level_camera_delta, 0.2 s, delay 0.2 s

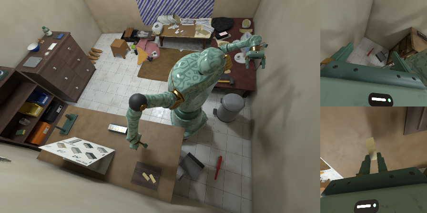R -325 1058 254, -13 99 1, -25 -2 -97, 20. L 606 920 778, -5 44 -90, -99 -14 -1, 110. Base. Camera 1141, -13 87 47, 99 14 0

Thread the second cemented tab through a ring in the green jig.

R447499581498570498495 L500500500 B500500500
